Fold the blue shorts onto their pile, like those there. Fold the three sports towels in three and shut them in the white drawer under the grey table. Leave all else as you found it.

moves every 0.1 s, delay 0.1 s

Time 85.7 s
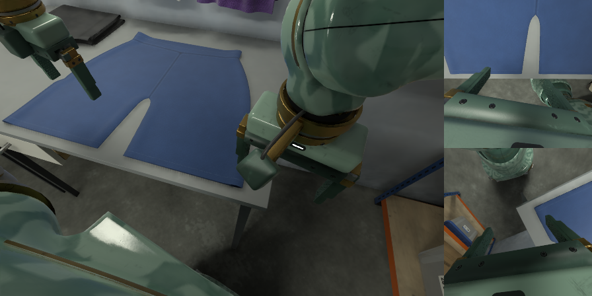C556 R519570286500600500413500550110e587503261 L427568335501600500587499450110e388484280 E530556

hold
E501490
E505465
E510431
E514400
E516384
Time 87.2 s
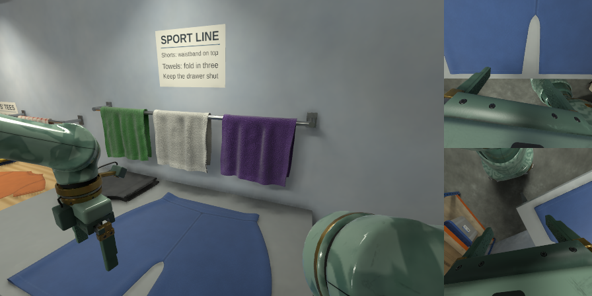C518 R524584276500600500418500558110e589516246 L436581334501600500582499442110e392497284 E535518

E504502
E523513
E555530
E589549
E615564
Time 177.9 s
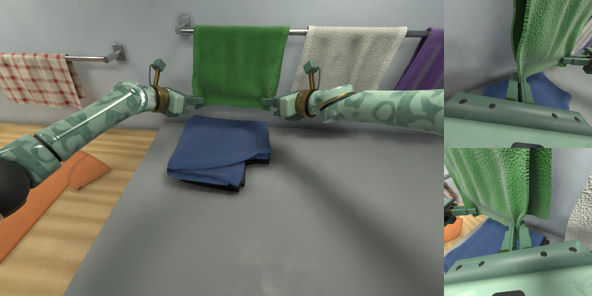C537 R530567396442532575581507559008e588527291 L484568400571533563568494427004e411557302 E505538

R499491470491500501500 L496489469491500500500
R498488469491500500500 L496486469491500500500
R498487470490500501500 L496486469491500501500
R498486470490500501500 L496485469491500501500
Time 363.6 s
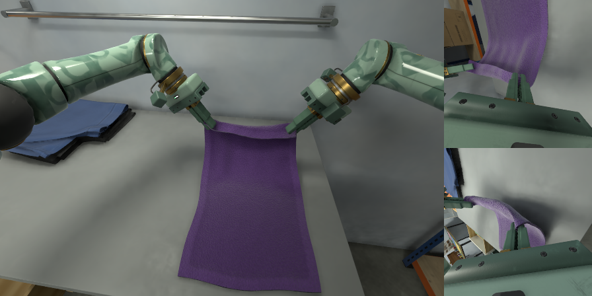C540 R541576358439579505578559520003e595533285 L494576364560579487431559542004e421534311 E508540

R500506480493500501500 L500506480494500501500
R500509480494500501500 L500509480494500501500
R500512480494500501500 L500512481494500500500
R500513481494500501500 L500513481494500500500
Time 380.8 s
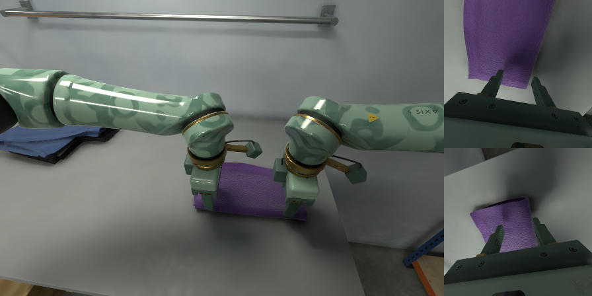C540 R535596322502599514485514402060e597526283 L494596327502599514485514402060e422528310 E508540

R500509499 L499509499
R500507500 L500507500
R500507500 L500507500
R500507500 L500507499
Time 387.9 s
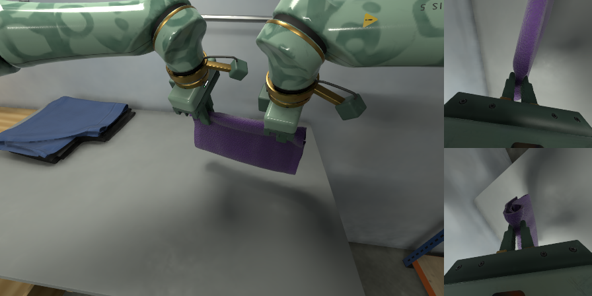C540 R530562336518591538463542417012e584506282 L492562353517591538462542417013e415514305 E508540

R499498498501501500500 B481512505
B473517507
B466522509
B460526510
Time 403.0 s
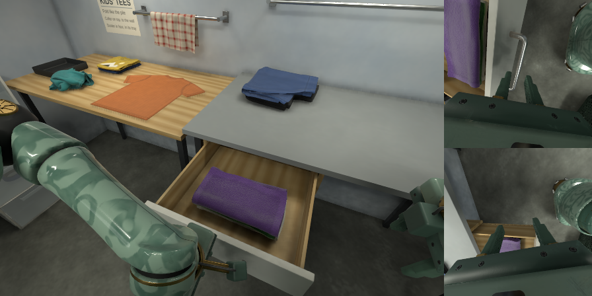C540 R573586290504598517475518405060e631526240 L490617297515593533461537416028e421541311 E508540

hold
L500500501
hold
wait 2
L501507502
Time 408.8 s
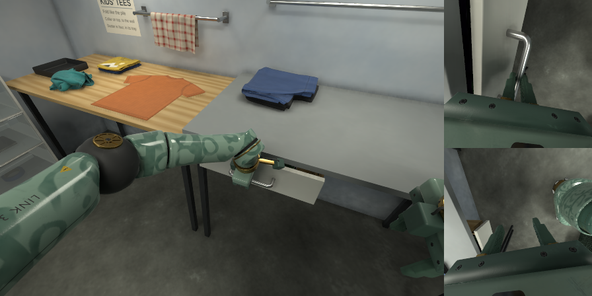C540 R573586290504598517475518405060e631526241 L522628364515593533461537415012e455555309 E508540

hold
L504499503
hold
hold
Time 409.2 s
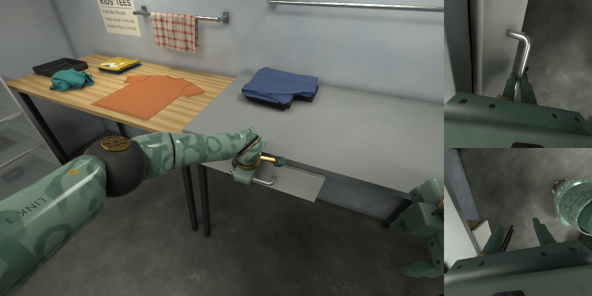C540 R573586290504598517475518405060e631526241 L523628366515593533461537415012e458556309 E508540

L504499503
L504499505
L505499505
L505499505501501500500
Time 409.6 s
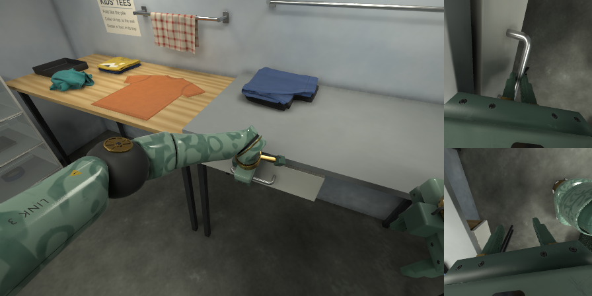C540 R573586290504598517475518405060e631526241 L523628367515593533461537415012e459556308 E508540

L505499505
L505499505
L505499505
L504499505
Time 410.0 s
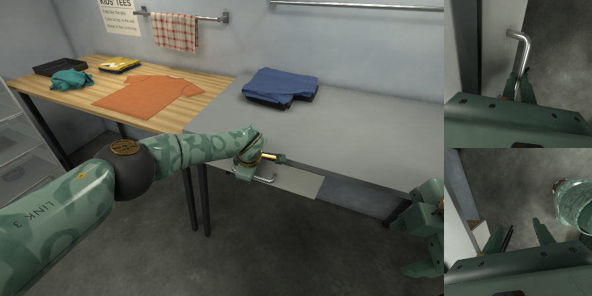C540 R573586290504598517475518405060e631526241 L524628369515593533461537415012e461557307 E508540

hold
hold
hold
L503499502501501499516
L502499500
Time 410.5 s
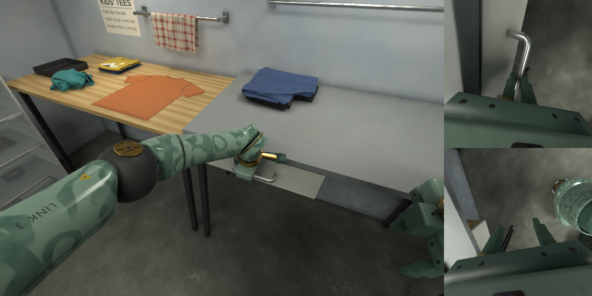C539 R573586290504598517475518405060e631526241 L525628370515593533461536415012e463557307 E508540

hold
L499498498501500500500
L498491497
L497485495
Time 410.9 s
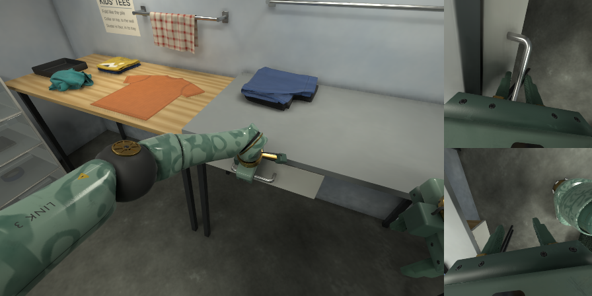C540 R573586290504598517475517405060e631526240 L525628369516593534461537416028e462556307 E508540

L497481493
L497481492
L497481493
L497483493
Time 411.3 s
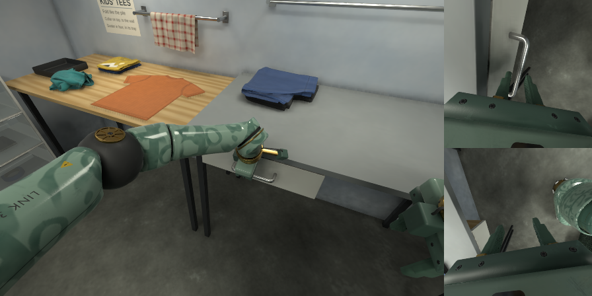C540 R573586290504598517475517405060e631526240 L524622367516593534461538416028e456551310 E508540

L498488496
hold
hold
L500500499
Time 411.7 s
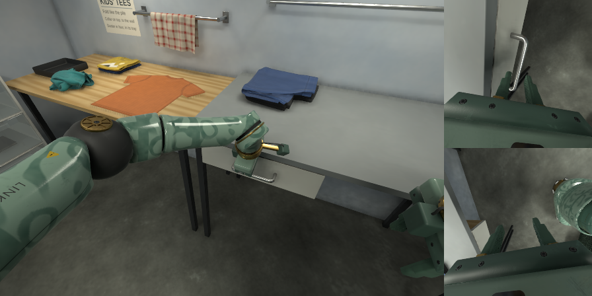C540 R573586290504598517475517405060e631526241 L523616365516593534461538416028e453548311 E508540

hold
L498498498500500500532
L489491492498500501500
L479484485497500501500
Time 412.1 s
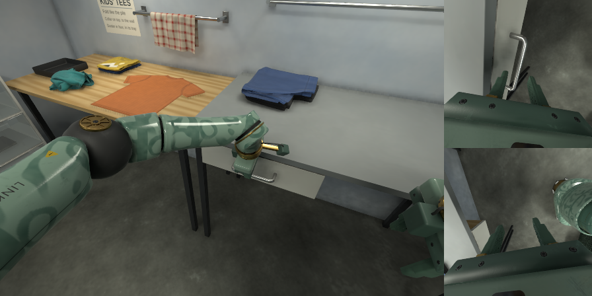C540 R573586290504598517475517405060e631526240 L522616364516593534461537416056e453548311 E508540

L473480480497500501500
L473479479496500502500
L473479480496500502500
L473479480496500502500e471479499
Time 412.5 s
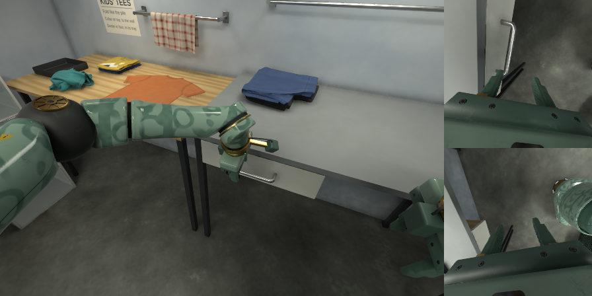C540 R573586290504598517475517405060e631526240 L513609358514594530460533415060e441541313 E508540

L472479479495500502500e472480498
L472479479495500502500e472481496
L473480479495500502500e472483495
L473479479496500502500
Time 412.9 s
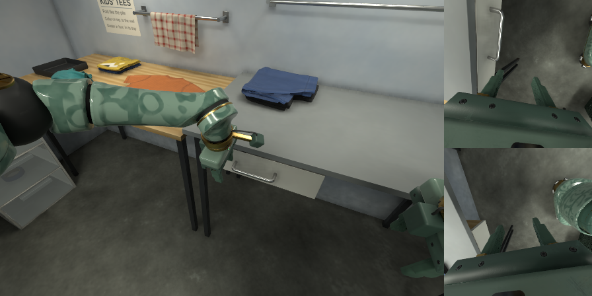C540 R573586290504598517475517405060e631526240 L500599349511596524459527413060e428533312 E508540

L473479479496500502500
L474480480496500502500
L483487487
L493495494
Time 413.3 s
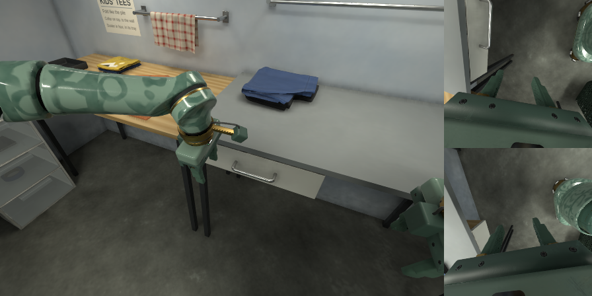C540 R573586290504598517475517405060e631526240 L490591341509598520458522412060e417526309 E508540

hold
hold
hold
hold
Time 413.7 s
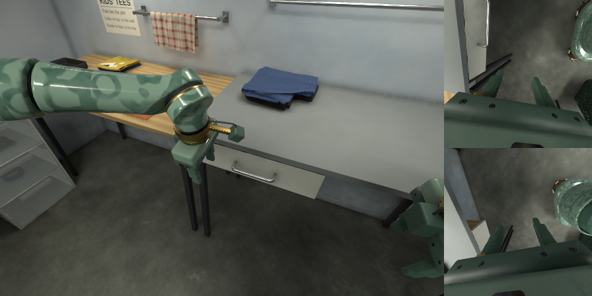C540 R573586290504598517475517405060e631526240 L489591340509598519458521412060e416526308 E508540

hold
hold
hold
hold
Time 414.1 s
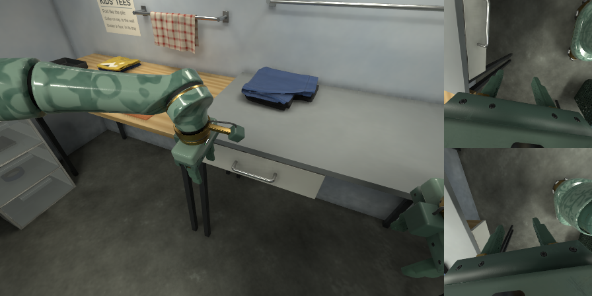C540 R573586290504598517475517405060e631526240 L489591340509598519458521412060e416526308 E508540

hold
hold
hold
hold
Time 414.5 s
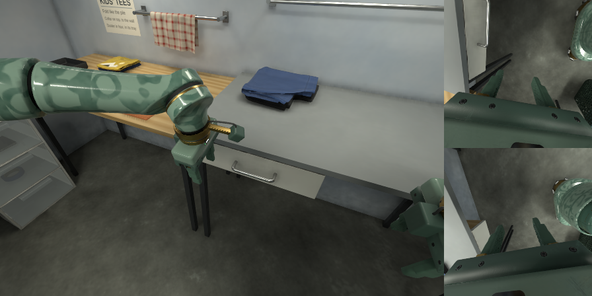C540 R573586290504598517475517405060e631526240 L489591340509598519458521412060e416526308 E508540

done
